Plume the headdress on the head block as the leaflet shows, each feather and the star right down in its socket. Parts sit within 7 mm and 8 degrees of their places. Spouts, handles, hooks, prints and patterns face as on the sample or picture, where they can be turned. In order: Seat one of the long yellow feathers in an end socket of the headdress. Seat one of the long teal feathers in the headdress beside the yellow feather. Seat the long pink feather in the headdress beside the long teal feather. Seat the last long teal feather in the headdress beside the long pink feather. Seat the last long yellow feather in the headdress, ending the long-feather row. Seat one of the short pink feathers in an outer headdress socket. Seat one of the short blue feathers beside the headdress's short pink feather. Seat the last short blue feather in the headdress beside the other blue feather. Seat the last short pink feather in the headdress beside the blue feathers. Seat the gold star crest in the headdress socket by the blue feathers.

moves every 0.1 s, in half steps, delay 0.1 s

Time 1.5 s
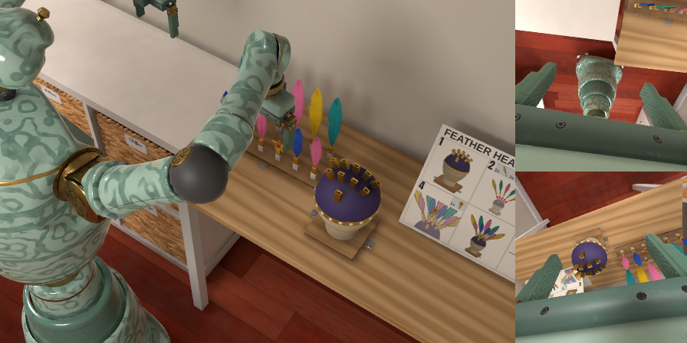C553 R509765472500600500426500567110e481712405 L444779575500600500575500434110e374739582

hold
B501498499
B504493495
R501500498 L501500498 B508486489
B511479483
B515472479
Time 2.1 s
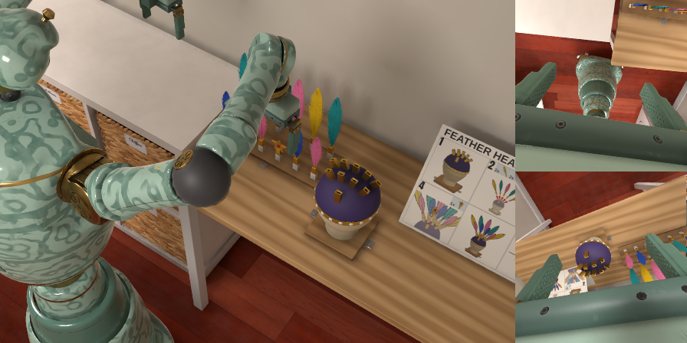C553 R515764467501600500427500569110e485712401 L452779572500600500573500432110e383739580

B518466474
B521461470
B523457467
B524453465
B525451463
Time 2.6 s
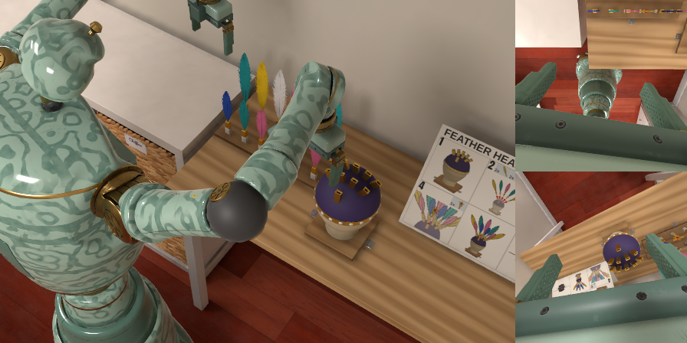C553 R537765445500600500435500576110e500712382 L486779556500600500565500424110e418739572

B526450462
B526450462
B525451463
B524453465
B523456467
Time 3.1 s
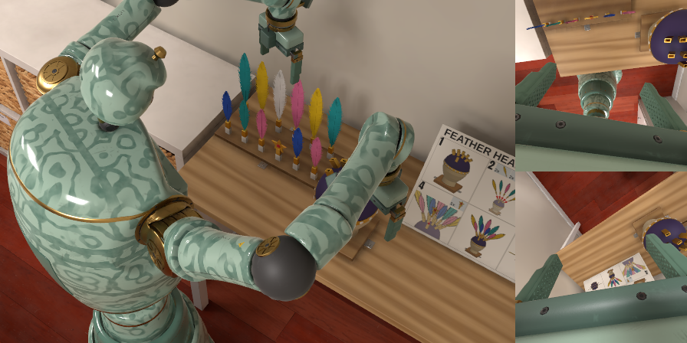C553 R559765418500600500445500584110e513712363 L522779534500600500556500417110e452739561

B521461470
L498498502 B518466474
B515472478
B512478483
B508485488
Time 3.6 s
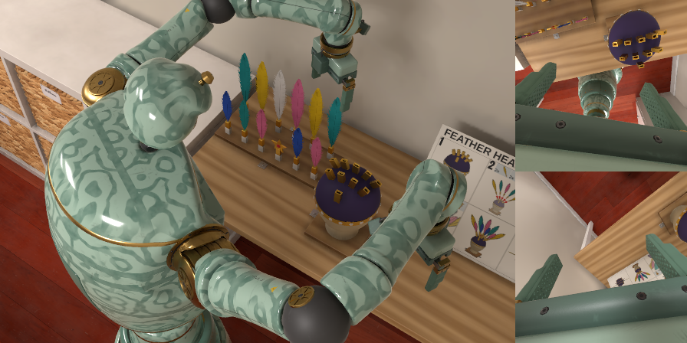C553 R574765393500600501454500589110e524712341 L550779513500600500547500412110e487739544

B504492494
hold
hold
hold
hold
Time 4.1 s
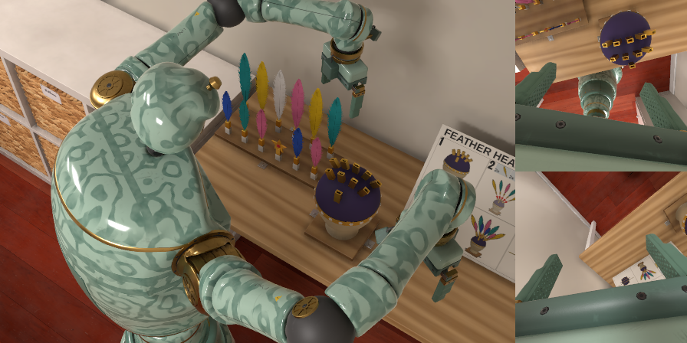C553 R575764391501600500455500589110e525712339 L552779511500600500546500411110e489739543

hold
hold
hold
E503499
E521494
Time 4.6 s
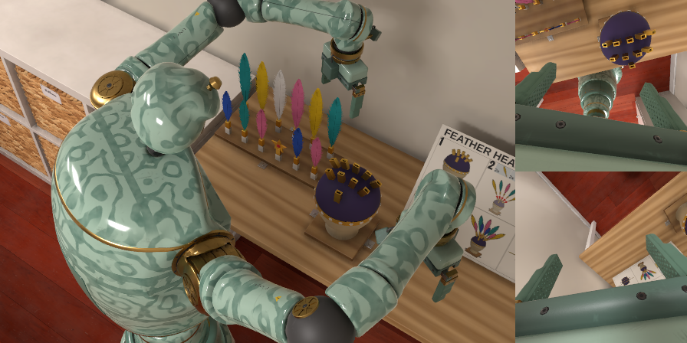C553 R575765391500600500455500589110e525712339 L552779511500600500546500411110e489739543

E549486
E575479
E582478
E565482
hold
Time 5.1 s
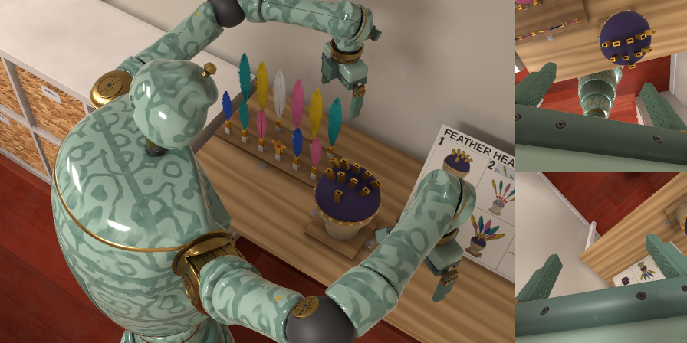C553 R575765391500600500455500589110e525712339 L552779511500600500546500411110e489739543

hold
hold
hold
hold
hold
R499500497500500500460 L500500500500500500460
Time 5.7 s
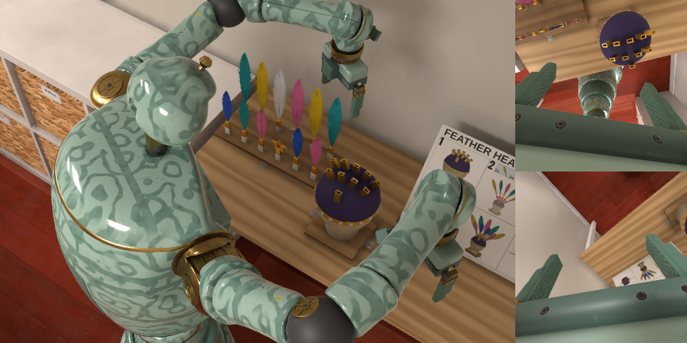C553 R575765391500600500455500589110e525712339 L552779511500600500546500411110e489739543

R500506487499494497460 L509508504504500500460
R502514474497488492460 L521518508510498498460
R504524462496482487460 L534528513518498496480
R507534454495476484472 L542538519523498494500
R508538462496470482500 L546544528528498494500
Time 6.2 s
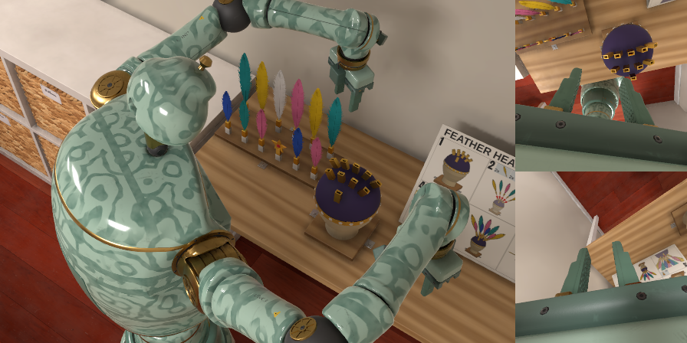C553 R576768385507600499447505585028e524717334 L557784513501600509547507412050e492741540

R509538473496468480500 L546550537532498494500
R509538487496466480500 L542550546533500492500
R508538497496466482500e513578471 L535550551534504490500
R505536507497464483500e513580475 L527548558534508490500
R504534513499464484500e512578481 L520546564532510489500
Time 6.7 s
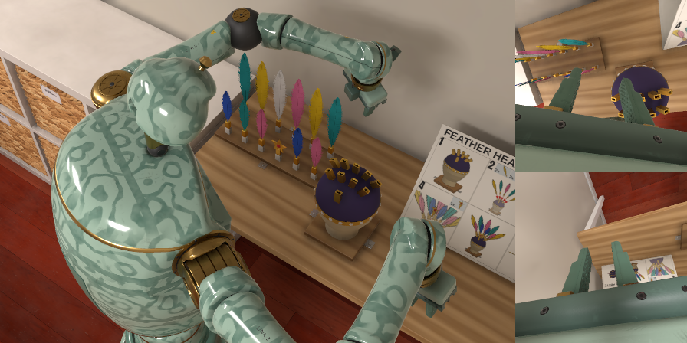C553 R579780381526597501424520562028e525740321 L569798526508592539547531417050e499750534

R504534518498464486500e512574486 L511544568530514490500
R504534522500464487500 L503544571527518491500
R505534525500464487500 L495540572524522492500
R506536528502464487500 L486536569521526493500
R505538530502462487500 L477528564518528496500
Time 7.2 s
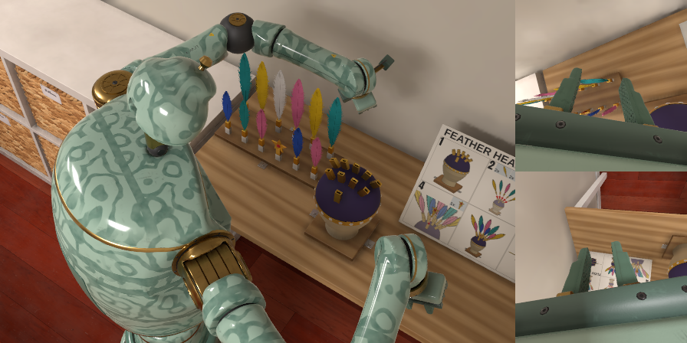C553 R580789386536593512411530534028e528760319 L569809544523579556535547419050e492759545

R504538531502462487500 L468524560513530500500
R508540533500464487500 L461518556511532505500
R512540535501464485500 L452512552507532508500
R511540541499464484500 L444506548504530511500
R512540544497466483500e509576527 L442502545500530513500
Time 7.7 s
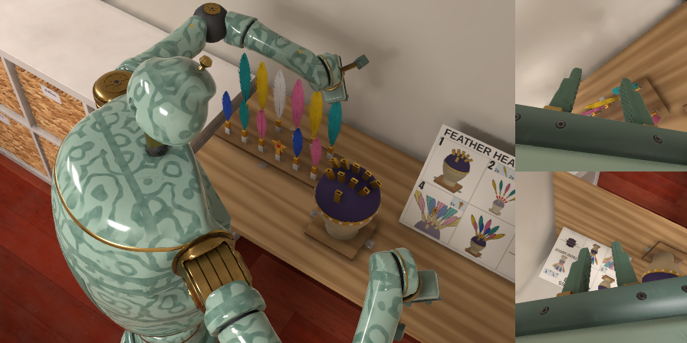C553 R583800395541588525409541504028e529779322 L558814558535576555510555417050e475763560

R513536549498466481500 L438500543496528516500
R514534556496466480500 L435498541495526520500
R511530564495468479500 L436494539492524521500
R507526566493468479500e518562554 L436494537488522523500
R503522571493468479500 L436496535486520524500
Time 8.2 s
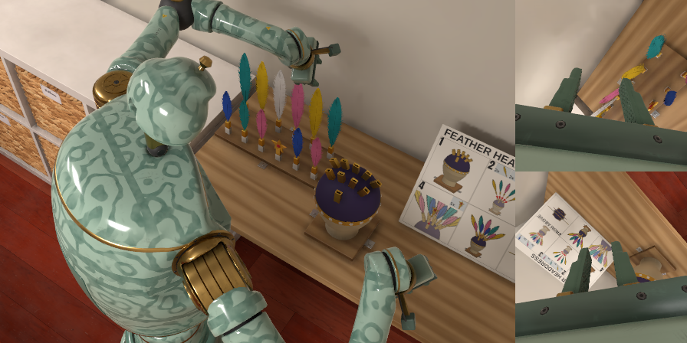C553 R586809411547581534421556475028e533797333 L541813568533585541480549415050e455762569

R501518574490470479500 L436496535486518524500
R496512579488470479500 L439496537484518523500
R491508580488470479500e520542566 L442496536482518522500
R485506580488470479500 L442498536479516523500
R480504580487470478500 L444498537479514523500
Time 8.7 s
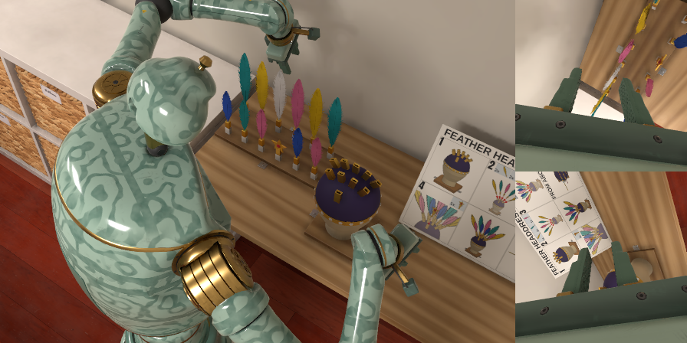C553 R585812431551576540443565449028e539808350 L525812578520595522458529414050e443760572

R477502578487470478500 L445498537479514523500
R472500578487472478500 L447500538479514523500
R468500578487472478500e511522568 L448512537480514521500
R464498576484472479500e511520568 L453530532480514517500
R461498570486474479500e509514563 L467550521487510512500
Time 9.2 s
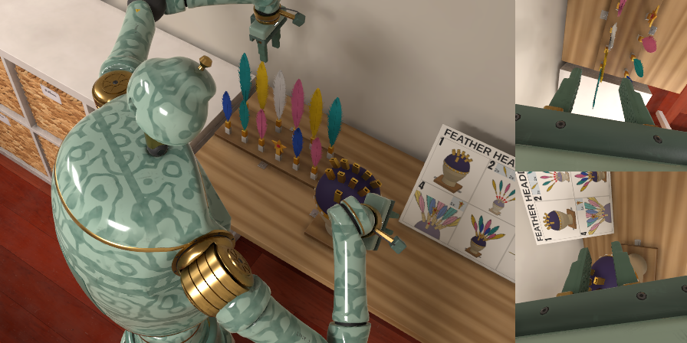C553 R579813450555571544470566431028e542813364 L513814586504600504445506417050e440760572

R460498563487476482500e508508555 L487562509
R467498548489480486500e504506545 L497556501499500502500
R477498533492486489500 L500540500
R487500516496492494500 L501520498
hold
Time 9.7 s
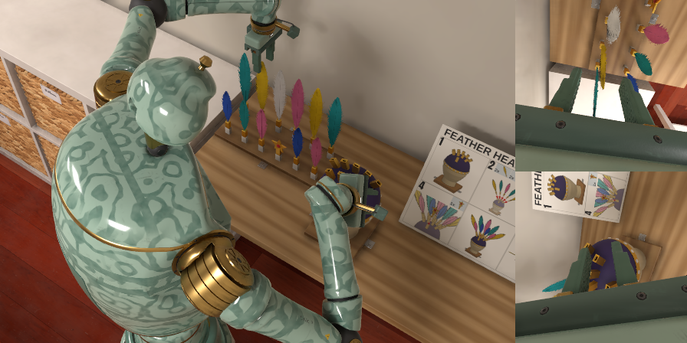C553 R570813463557568546492560420028e544815378 L510827589500600500442500418050e440765572

R498498499
hold
hold
L496524500
L494548499502498501466
L494562499
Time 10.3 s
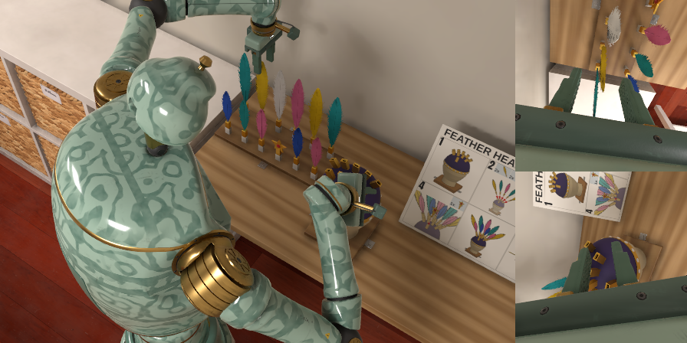C553 R570813463557568546492560421028e544815378 L510830588500600500443500418049e440767572

L496558498500500500500
L498542499
L500522500
hold
hold
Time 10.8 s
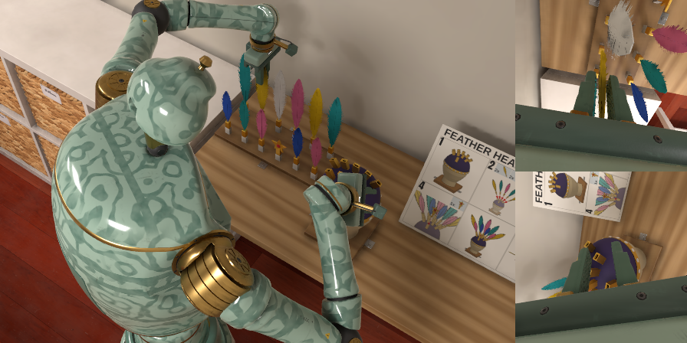C553 R570813463557568546492560421028e544815378 L509841588500600500443500418016e441771571

L498498499
L498498499500500500484
hold
hold
hold
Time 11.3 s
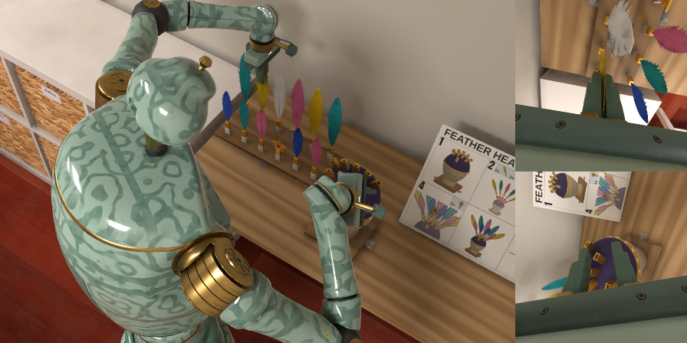C553 R570813463557568546492560421028e544815378 L509841588500600500443500418003e441771571

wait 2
R490500511497496496500 L500488500
R481500524493490492500 L498472499
R468500538490484488500 L498450499
R455502549487480485500 L496432494
R447502556484476483500 L490414479e485462504
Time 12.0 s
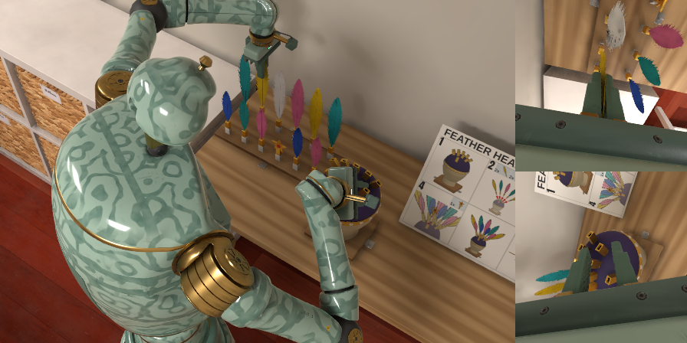C553 R564813471557567547505555417028e544815385 L509832588500600500443500418003e439767572

R444504562484472483500 L487406464
R442504563485470481500 L496404451
R439506563485470481500 L510408440
R439506563487470482500 L531412437
R442508563487470482500 L547416438
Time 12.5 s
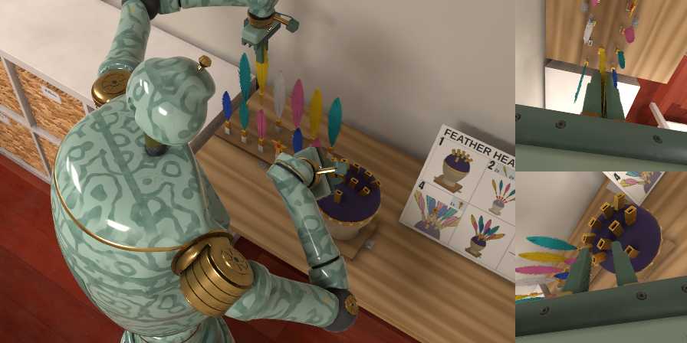C553 R549815487555565552535539415028e543814400 L510808575500600500443500418003e438758572

R442506563489470481500 L553422435
R444506563489470481500 L552428428
R444506562490470479500 L544444417
R448506559490470479500 L537460404
R451506558491470478500 L526482394
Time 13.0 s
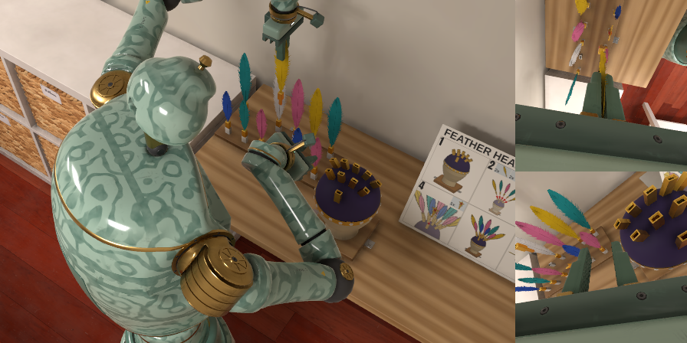C553 R535817504552561560562521425028e542809414 L523792555500600500443500418003e453748568

R452506556491472478500 L519496391
R456504552493474479500 L515502394
R462504544495476479500 L514502402
R472504533495480484500 L510502422
R482502522496486489500 L507500445
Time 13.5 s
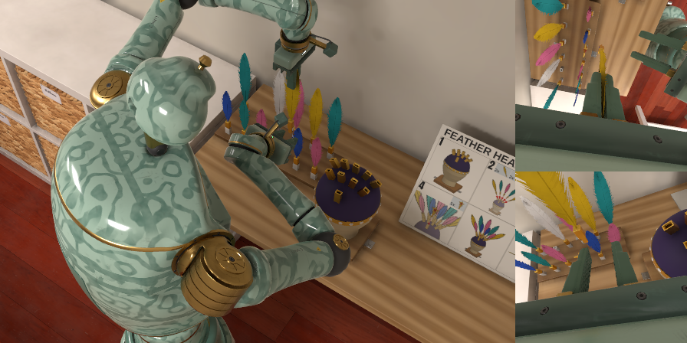C553 R525818516549556567579504439028e541804423 L527791531500600500443500418003e462744564

R489500513498492495500 L503500472
L500500491
hold
hold
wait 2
R512512513
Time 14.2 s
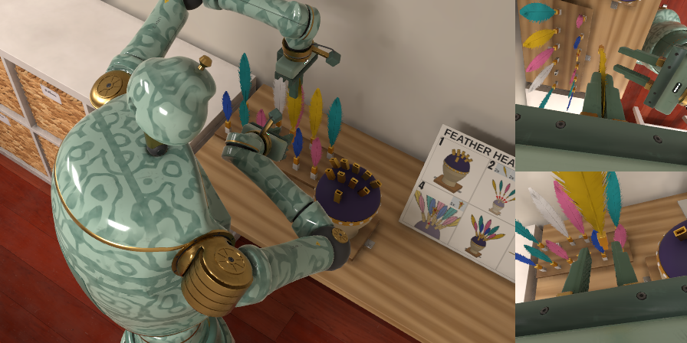C553 R523818518548555568582500443028e541802425 L528792526500600500443500418003e466743562

R522526527502500501495
R526530533
R524526532
R515520523
R507510513500498500500
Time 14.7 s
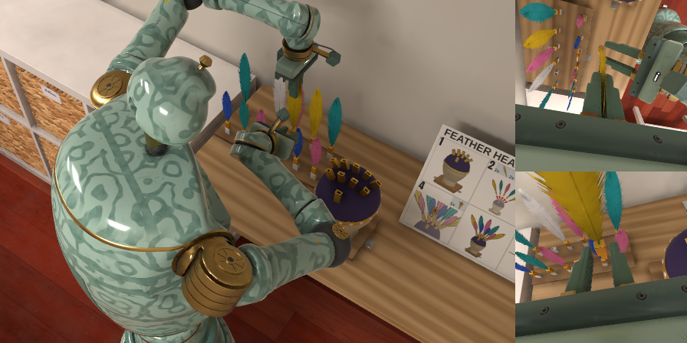C553 R529825525548555569582500442023e541800427 L528792526500600500443500418003e466743562

hold
R500500500
hold
R500500500500500500477
hold
hold
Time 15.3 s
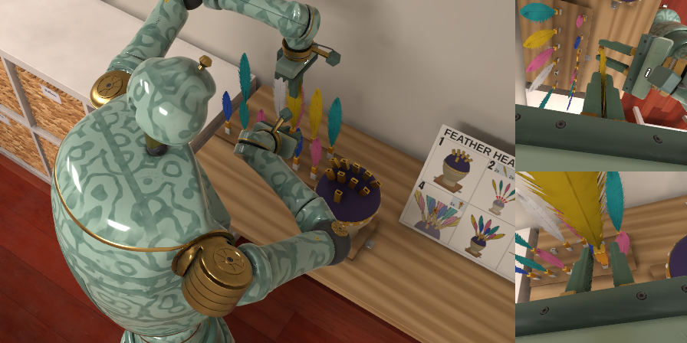C553 R529826526547555569582501443023e542800427 L528792526500600500443500418003e466743562

hold
hold
hold
L498500499500500500513
hold
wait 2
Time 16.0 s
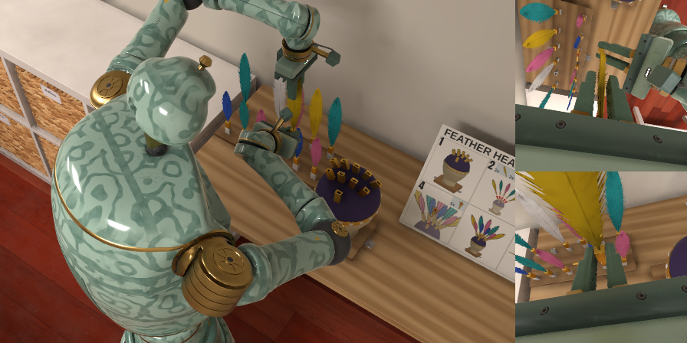C553 R530826526547555569582500443013e542800427 L528792526500600500443500418016e466743562

R504496496 L494496504500500500518
R512492490 L483494512
R523488480 L470498529
R539482468502500501500 L460504554
R548474453504500506500 L455514576
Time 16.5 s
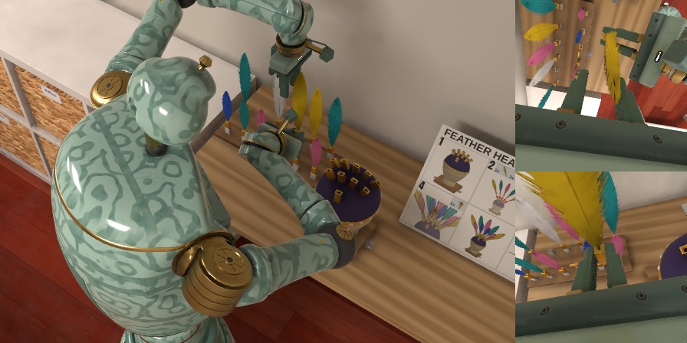C553 R534823522547554569582501443013e546798422 L522792533500600500443500418034e458744566

R550468436509500513500 L457522590
R551462425512502520500 L460524598
R552460419515502523500 L461526601
R556462420517500524500 L461526601
R563464424517500524500 L461528601
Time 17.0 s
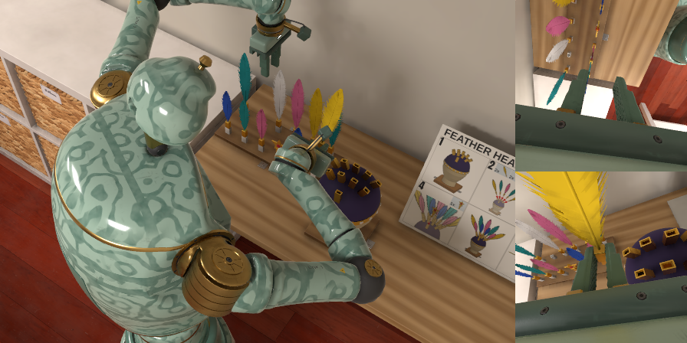C553 R548814504538553575580521444013e557795397 L512798558500600499443499418034e441752571

R571470430517500524500 L462526602
R579480437517500524500 L462526602
R582494438517500524500 L463530600
R584508439517500524500 L463534600
R580520444517500524500 L465546592
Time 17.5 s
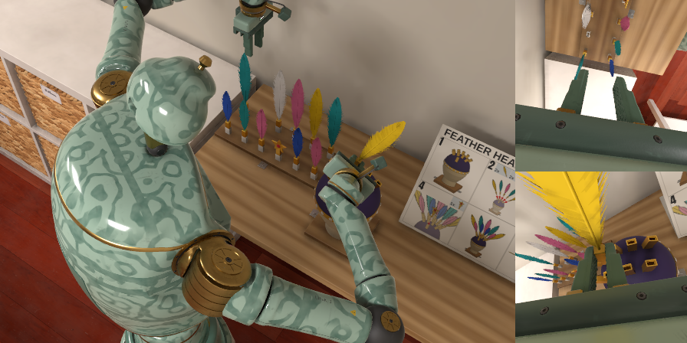C553 R569811487527548583573546449013e559788369 L501806585500600499443499418034e431758572

R570530450516502521500 L469562580
R556534461513502518500 L480580557
R538530472509500513500 L491590527
R523518485505500507500 L499584506e504518500
L503564499
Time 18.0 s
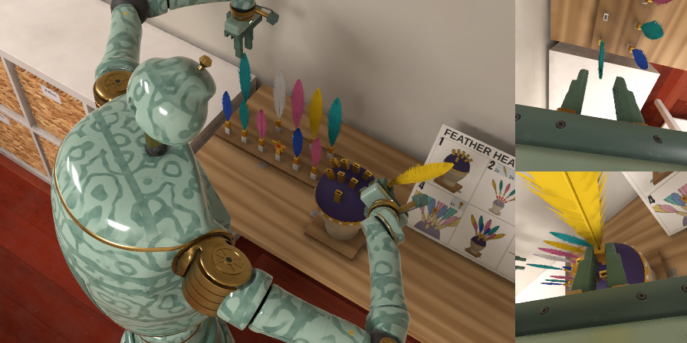C553 R582818477521543588565561455013e556785359 L496826597499600499443499418034e429764572

L501538498
L499516497501500498500
L501502498
hold
hold
hold
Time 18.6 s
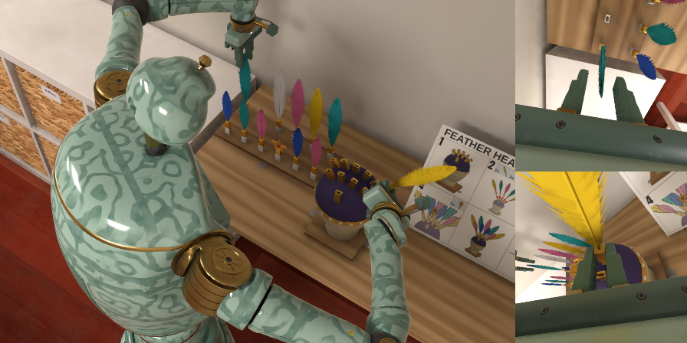C553 R582818477521543588565561454013e556785359 L497831597500600500443500418034e430766572

hold
R498498499
hold
R498500499
R498500499
hold
R500500500 L498502499
R505504512 L501516498
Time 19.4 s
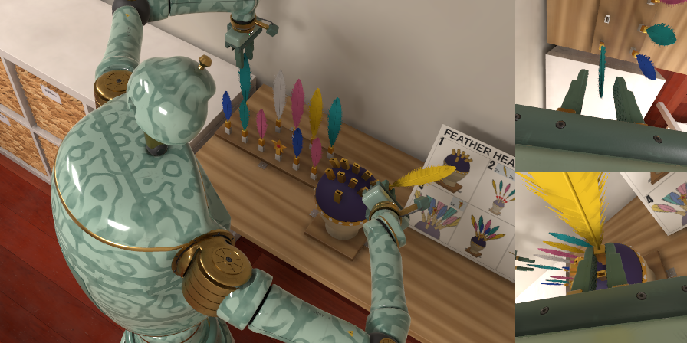C553 R582818477521543588565561454013e556785359 L497832597500600500443500418034e430766572

R511506523502500501500 L501532498500500500482
R514508530 L501540498
R513510527 L500540500
R512508521500502500500 L500528500500500500500
R508504515 L498514499500500500484
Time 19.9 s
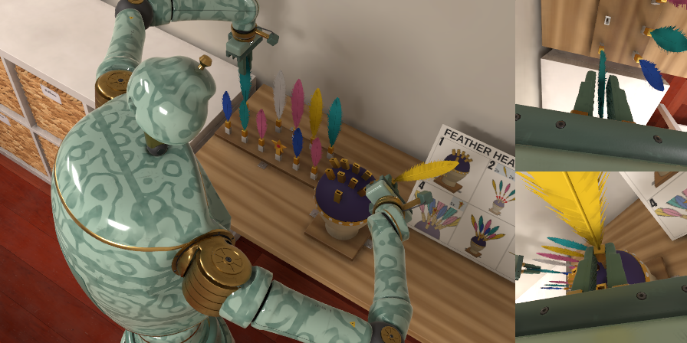C553 R585820483521542588564562455013e558786364 L497840597500600500443500418016e431768572

R501506512
R494510508 L498502499
R490514506
R489518508
R488518510
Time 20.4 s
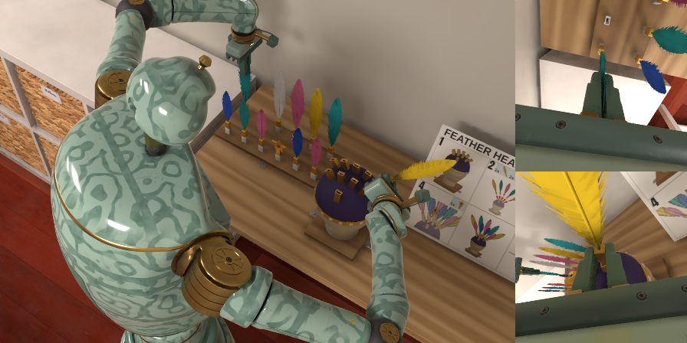C553 R584823486522542588564562454013e557790368 L497841597500600500443500418003e431769572

R486520511
R487516507
R490512506
hold
hold
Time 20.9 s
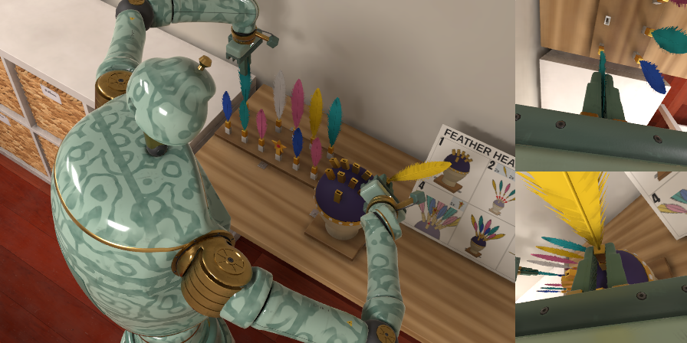C553 R583825487522542588564562454013e557793368 L497841597500600500443500418003e431769572

R490518511
R483528516
R485526517
hold
R493510505
R498500499e503494495 L501502503
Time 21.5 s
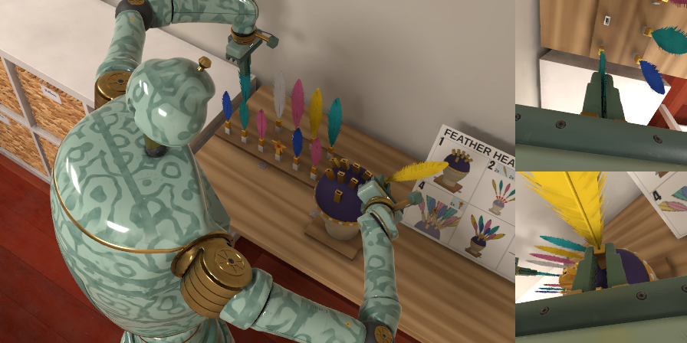C553 R582827488523541588564562455013e556795369 L497841596500600501443500418003e431769572

R499498497
hold
hold
R498498499502500501510 L497490501
R498498499500500500509 L497474501
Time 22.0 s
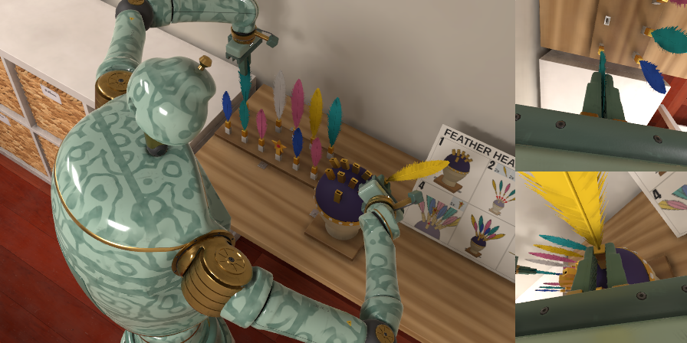C553 R582827488522542588564562454013e556795369 L497841597500600500443500418003e431769572

L498450499
R497498496 L496432494
R496492485 L492416480
R491484473 L489408463
R476466463497500496500 L499406448
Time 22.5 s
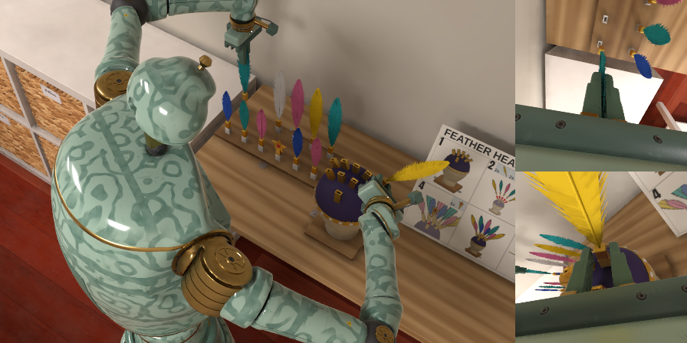C553 R582827487522543588564562454022e556794368 L496827595500600500443500418003e428765572

R459454466495498493506 L515410438499500502500
R444450496489498486500 L537418436e530470502
R431456530486500479500 L553428435e553462502
R420468552485500477500 L562432435e561462499
R418484557485500477500 L562434435
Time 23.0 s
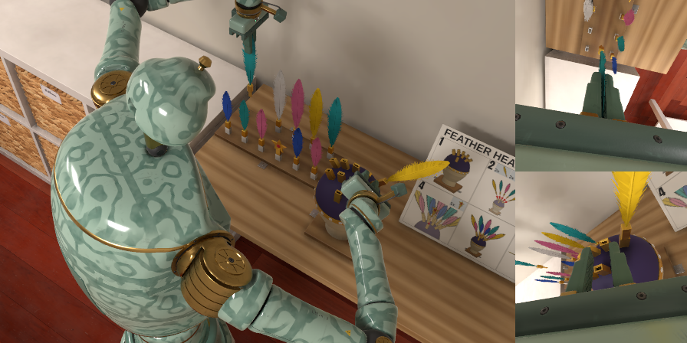C553 R570816484525546585570552451023e556793365 L502805580500600500443500418003e431757572

R417496559485500477500 L559440427500500500500
R418504562484500479500 L556450419
R421510563484500479500 L548468408
R422514566485500477500 L539484399
R420514565483500476500 L533496394
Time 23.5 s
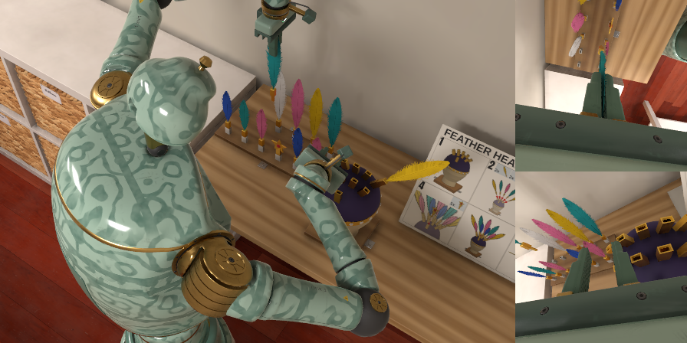C553 R547816502537552577579527444028e554801397 L519791557500600500443500418003e450747569

R421512563484500479500 L529500394
R426512559486500479500 L527502397
R435514554487500482500 L525504405
R448510541489498486500 L520502425
R463506529492498489500 L515500447
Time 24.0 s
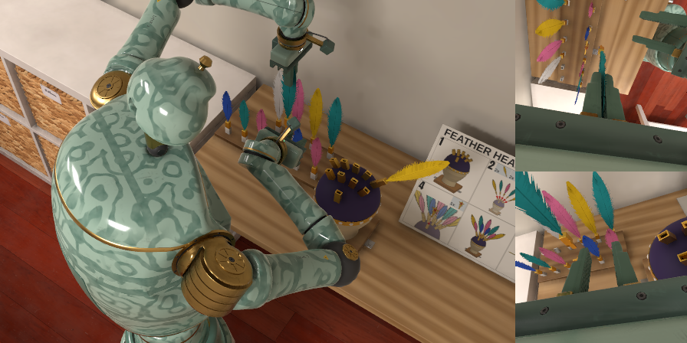C553 R529819516546554570581506442028e544804419 L526791533500600500443500418003e461743564

R479502514496500494500 L507500472
L503500490
hold
R501500498
hold
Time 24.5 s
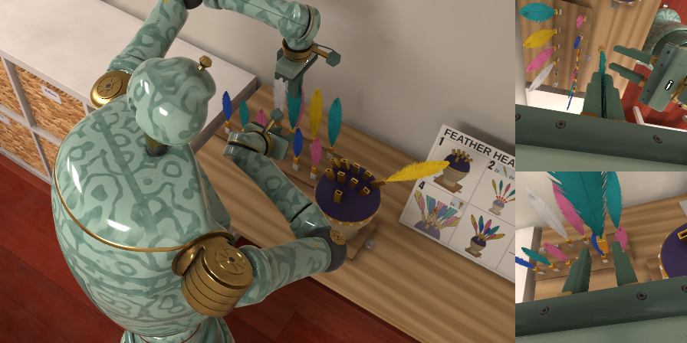C553 R524820520548554569582500442028e540804425 L528792526500600500443500418003e466742562

hold
hold
R501500498
hold
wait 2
R508510511
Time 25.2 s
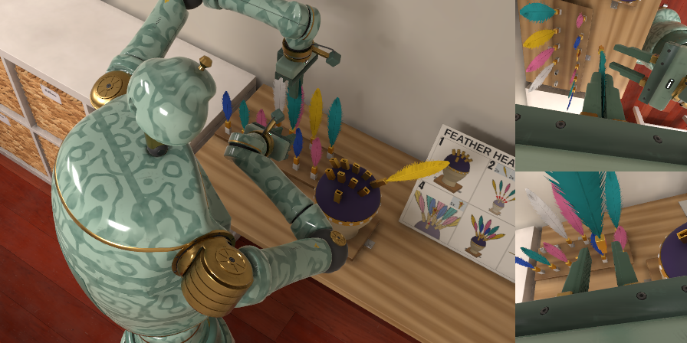C553 R525820520548554569582500442028e540804425 L528792526500600500443500418003e466742562

R514520521499500502495
R518524527
R516522526
R511514519
R506506510
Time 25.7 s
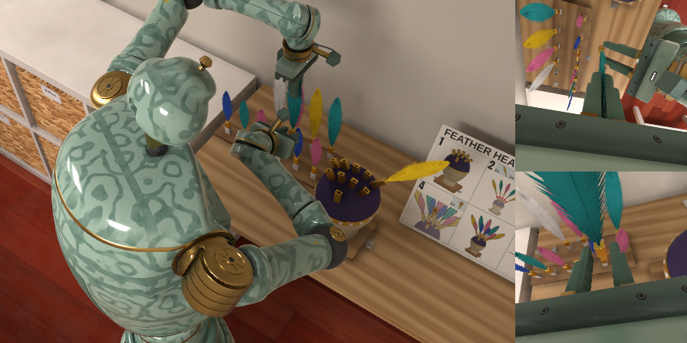C553 R528825525548555568582500442023e540803427 L528792526500600500443500418003e466742562

hold
hold
hold
R498500499500500500477
hold
hold
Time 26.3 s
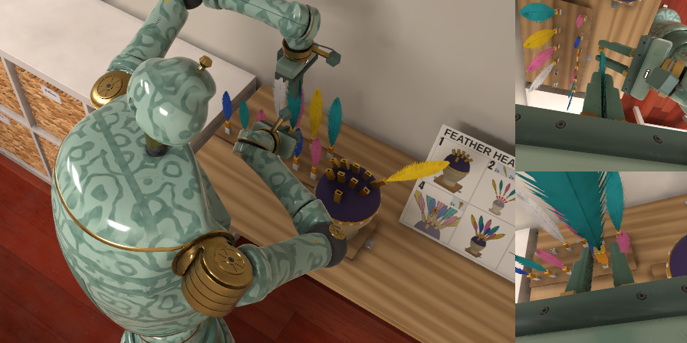C553 R529826527548555568582501442013e540802427 L528792526500600500443500418003e466742562

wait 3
L498498499500500500513
hold
hold
L500500500
R504498496 L494498504500500500518
